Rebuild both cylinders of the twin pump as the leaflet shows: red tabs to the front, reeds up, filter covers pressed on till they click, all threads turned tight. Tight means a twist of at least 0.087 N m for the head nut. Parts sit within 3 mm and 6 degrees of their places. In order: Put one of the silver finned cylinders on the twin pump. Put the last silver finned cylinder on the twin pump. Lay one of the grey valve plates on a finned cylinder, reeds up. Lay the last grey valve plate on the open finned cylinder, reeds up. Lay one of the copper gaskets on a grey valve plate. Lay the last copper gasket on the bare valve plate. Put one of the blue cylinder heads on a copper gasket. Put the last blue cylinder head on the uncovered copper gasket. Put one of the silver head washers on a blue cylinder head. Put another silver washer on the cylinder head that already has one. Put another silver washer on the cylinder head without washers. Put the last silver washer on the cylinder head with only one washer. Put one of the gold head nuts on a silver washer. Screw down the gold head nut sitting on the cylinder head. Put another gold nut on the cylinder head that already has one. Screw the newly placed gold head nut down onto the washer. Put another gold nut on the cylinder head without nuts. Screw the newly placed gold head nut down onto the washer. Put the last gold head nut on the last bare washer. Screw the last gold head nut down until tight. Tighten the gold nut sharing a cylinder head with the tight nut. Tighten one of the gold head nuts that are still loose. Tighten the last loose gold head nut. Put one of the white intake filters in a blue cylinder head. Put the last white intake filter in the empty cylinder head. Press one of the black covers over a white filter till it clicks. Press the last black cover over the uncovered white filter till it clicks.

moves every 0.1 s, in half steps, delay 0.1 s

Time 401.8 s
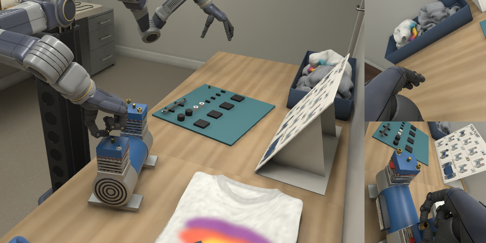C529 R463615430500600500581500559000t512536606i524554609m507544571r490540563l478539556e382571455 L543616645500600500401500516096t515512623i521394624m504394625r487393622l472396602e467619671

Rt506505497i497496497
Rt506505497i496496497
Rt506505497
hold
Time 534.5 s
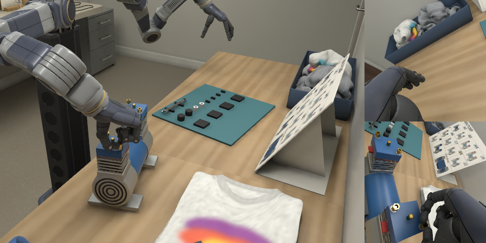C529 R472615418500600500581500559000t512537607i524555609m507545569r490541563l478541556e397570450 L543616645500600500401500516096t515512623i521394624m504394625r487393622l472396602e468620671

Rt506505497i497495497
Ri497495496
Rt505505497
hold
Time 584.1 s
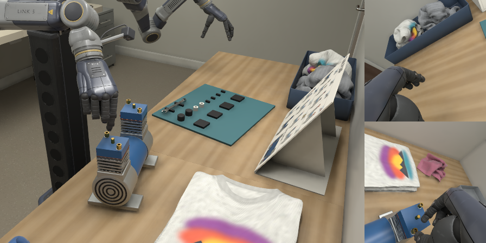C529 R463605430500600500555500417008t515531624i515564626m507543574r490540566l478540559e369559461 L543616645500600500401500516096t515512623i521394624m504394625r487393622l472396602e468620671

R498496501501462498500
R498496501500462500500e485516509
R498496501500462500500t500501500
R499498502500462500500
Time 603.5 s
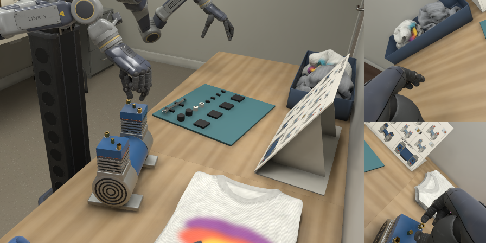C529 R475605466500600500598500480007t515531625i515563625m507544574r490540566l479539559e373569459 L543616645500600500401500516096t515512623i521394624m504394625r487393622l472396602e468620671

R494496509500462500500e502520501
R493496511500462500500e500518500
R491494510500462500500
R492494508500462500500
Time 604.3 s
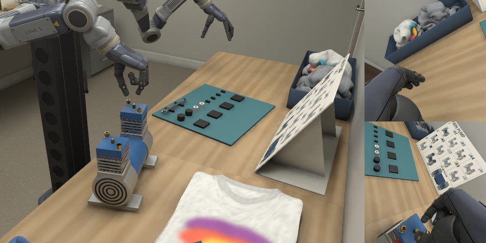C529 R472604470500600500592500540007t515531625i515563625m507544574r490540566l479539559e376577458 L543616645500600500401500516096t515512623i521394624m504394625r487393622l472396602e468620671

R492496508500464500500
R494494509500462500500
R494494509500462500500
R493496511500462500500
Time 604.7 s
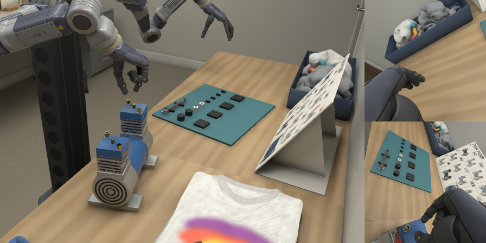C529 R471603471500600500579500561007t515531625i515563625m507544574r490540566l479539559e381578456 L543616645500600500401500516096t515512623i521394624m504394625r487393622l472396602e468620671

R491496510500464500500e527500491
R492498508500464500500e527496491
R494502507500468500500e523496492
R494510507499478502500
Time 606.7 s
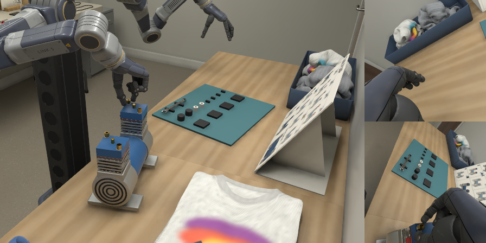C529 R469612474500600500567500574007t515531625i515563625m507544574r490540566l479539559e382583457 L543616645500600500401500516096t515512623i521394624m504394625r487393622l472396602e468620671

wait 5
Rt500506499i500496500
Rt500506500
Ri501495500
Rt500499500i501495500
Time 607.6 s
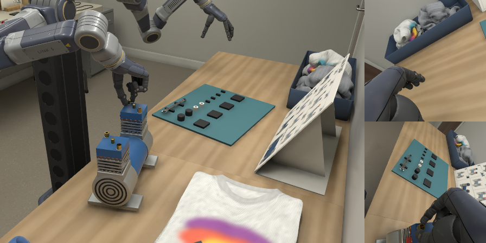C529 R469612474500600500567500574001t515535625i516559625m507544574r490540566l479539559e381583457 L543616645500600500401500516096t515512623i521394624m504394625r487393622l472396602e468620671

Ri501495500
Rt500505499i500497499
Rt501511497i501493497m500500498r500500498l500500498
Rt501516495i502489495m500500497r500500497
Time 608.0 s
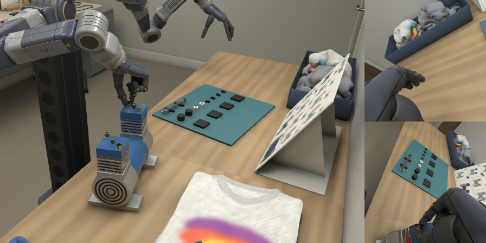C529 R469612474500600500567500574000t515536625i516557625m507544574r490540566l479539559e381583457 L543616645500600500401500516096t515512623i521394624m504394625r487393622l472396602e468620671

Rt501514495i502488495m500500497l501500497
Rm500500497r500500497
Rt501513496m500500497r500500497l501501498
Rm500500497l500500498
Rm500500497r500500497l500500498
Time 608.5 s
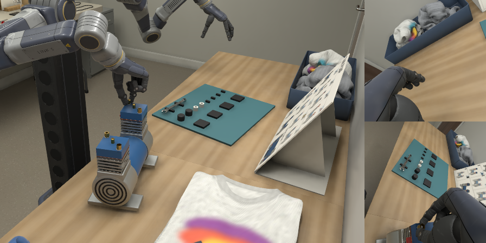C529 R469612474500600500567500574000t515537624i516557625m507544569r490540561l479540555e381583457 L543616645500600500401500516096t515512623i521394624m504394625r487393622l472396602e468620671

R498498501500506500500t502518494i503484494m500500497l500500498
R499498502500524500500t503526488i505476488m500500497r500501497l500501498
R499498502500540500500t503528487i505474487m500500497l500501498
R498498501501546498500m500500497e464498517
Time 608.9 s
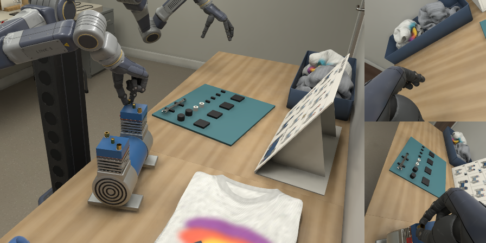C529 R469612474499600500576500565000t514537624i516556625m507544566r490540558l479540553e378584458 L543616645500600500401500516096t515512623i521394624m504394625r487393622l472396602e468620671

R498498499499546498500m500501498r500501499l500501499
R500498500498546499500t506528488l500501499
R500498500500546500500
R501498498500546500500t508528488m500500499r499501499e477482508
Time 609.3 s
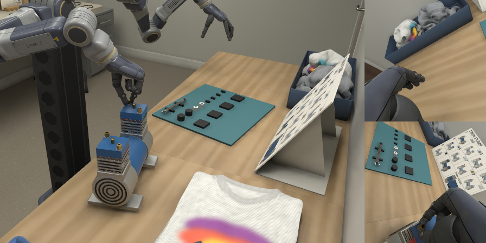C529 R469612474500600500594500535000t511538624i517555625m507545563r490541557l478541551e371583461 L543616645500600500401500516096t515512623i521394624m504394625r487393622l472396602e468620671

R501498498500546500500
R499498498498546499500t510528487i504476488r499501499
R499498498498540499500
R498498499500522500500
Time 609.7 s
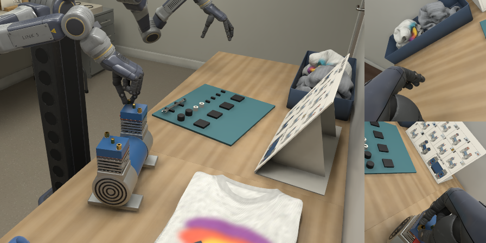C529 R469612474500600500600500502000t511537624i517555625m507545562r490542556l478542551e368579463 L543616645500600500401500516096t515512623i521394624m504394625r487393622l472396602e468620671

hold
Rt511529487i504477489r500501499
hold
hold
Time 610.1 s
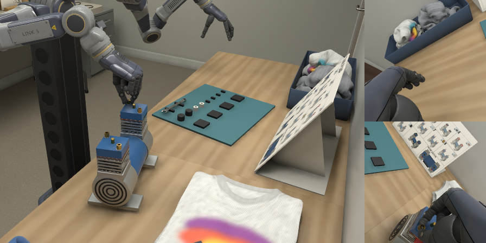C529 R469612474500600500600500496000t511537624i517555625m507545562r490543556l478542551e368578463 L543616645500600500401500516096t515512623i521394624m504394625r487393622l472396602e468620671

R499498498498520499500
R499498498498540499500e503478495
R498498499500546500500
R500498500500546500500
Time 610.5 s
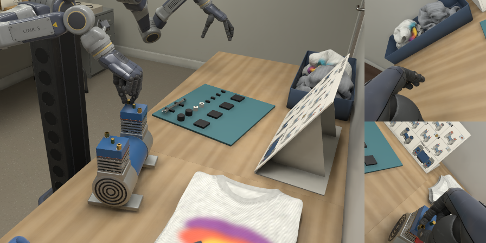C529 R469612474500600500597500477000t513537624i516556625m507545562r490543556l478542551e369575462 L543616645500600500401500516096t515512623i521394624m504394625r487393622l472396602e468620671

R500498500500546500500t511529487
R498498499500546500500
R498498499498546499500e539476477
R500498500498548499500
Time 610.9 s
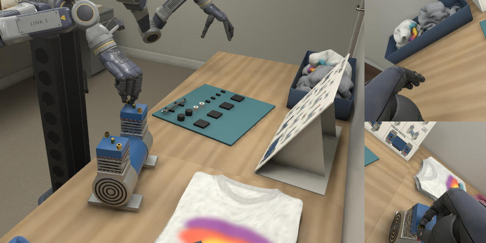C529 R469612473500600500584500446000t514537624i516555625m507545562r490543556l478542551e375571457 L543616645500600500401500516096t515512623i521394624m504394625r487393622l472396602e468620671

R500498500500548500500
R500498500500542500500
R500498500500526500500
hold
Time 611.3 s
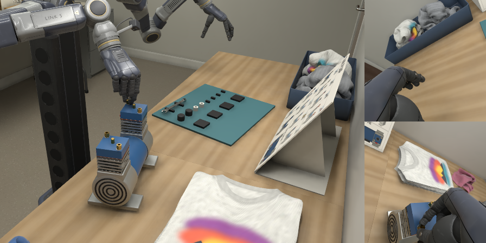C529 R469612473500600500563500422000t513537624i516555625m507545562r490543556l478542551e386569453 L543616645500600500401500516096t515512623i521394624m504394625r487393622l472396602e468620671

Rt511530486i504478490
hold
Rt509523491i503483493
Rt503508498i500494498
Rt500499500i499501500
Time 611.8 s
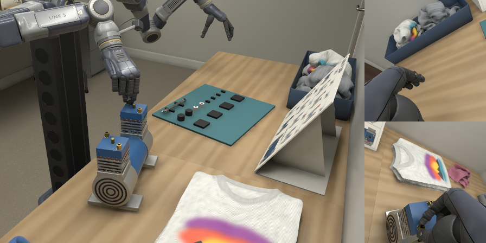C529 R469612473500600500561500421000t513536624i518555625m507545562r490543556l478542551e386569453 L543616645500600500401500516096t515512623i521394624m504394625r487393622l472396602e468620671

Rt500498500i499502500
Rt501498500i499503500
Rt501497500i499504500
Rt503490499i499510500m500499505r500498504l500500503
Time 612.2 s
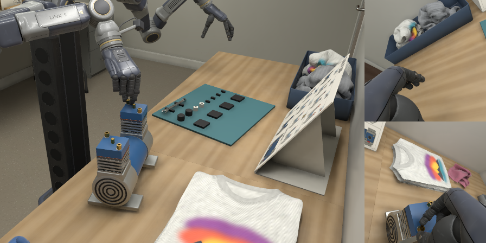C529 R470612473500600500561500421005t512532625i516558625m507545562r490543556l478542551e386569453 L543616645500600500401500516096t515512623i521394624m504394625r487393622l472396602e468620671

Rt503490499i499509500m500499504r500499504l500499503
Rt502494499i499507500m499499508r500498507l501498506
Rt500499500i499506501m499500505
R499496502i499506501r500500503l500500503
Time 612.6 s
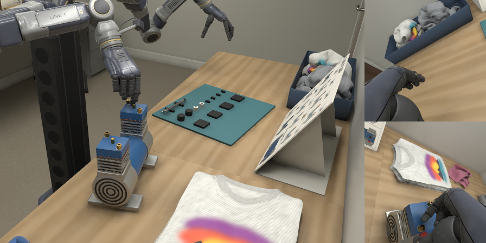C529 R469612474500600500561500421015t515524624i516564625m506544570r490541563l479540557e386569453 L543616645500600500401500516096t515512623i521394624m504394625r487393622l472396602e468620671

R507482512500498500500i499507501m500500502r500500502l500500502e522482494
R516466527500494500500t500501500i499506501m500500502r500500502e542470489 Le500498500
R532466552500488500500i500501500m500500502e574468485
R548474575500484500500i500498500m500500502r500500502l501500501e608472483 Le500500500
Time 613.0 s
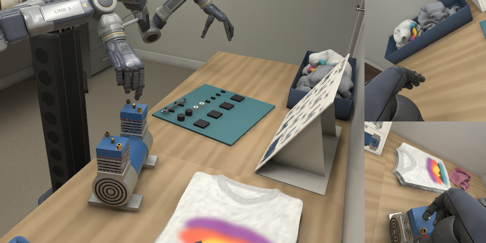C529 R474607480500600500565500424017t515525624i515571626m506544572r490541565l478540559e395564451 L543616645500600500401500516096t515512623i521394624m504394625r487393622l472396602e467619671

R554490585500482500500m500500502e624478492
R555504587500480500500e622484501
R554516585500480500500
R553528582500480500500
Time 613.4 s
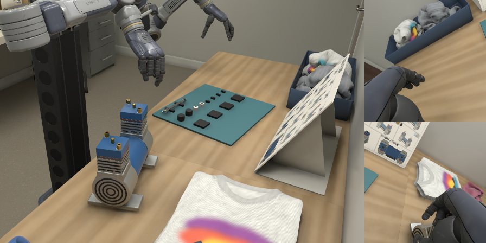C529 R486607498500600500575500434016t515525624i515569626m506544574r490541566l479540559e423560451 L543616645500600500401500516096t515512623i521394624m504394625r487393622l472396602e468620671

R551536580500480500500
R550540577502482499500e593512533
R548544575502482499500
R548544575501480498500
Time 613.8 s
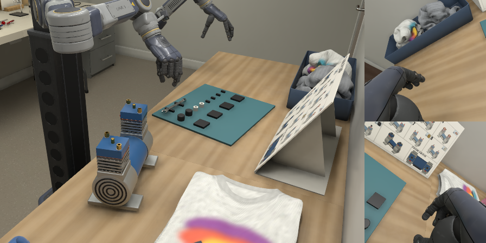C529 R498616516500600500584500446016t515525624i515569626m506544574r490541566l479540559e444563458 L543616645500600500401500516096t515512623i521394624m504394625r487393622l472396602e468620671

R548546577500480500500
R548546577500482500500e571524552
R548546575501482498500e565520552 Le501502502
R548546575501482498500e556522552
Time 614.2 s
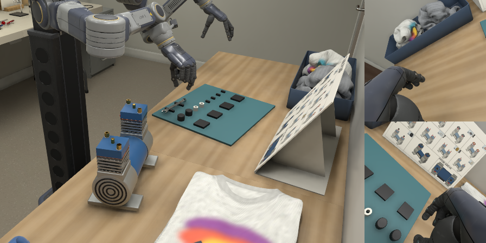C529 R509627533499600500591501458016t515525624i515569626m506544574r490541566l479540559e460569469 L543616645500600500401500516096t515512623i521394624m504394625r487393622l472396602e468620672

R548546575501482498500e552524555
R548546575501480498500
R547546573501480498500
R545544566501484498500e535526557
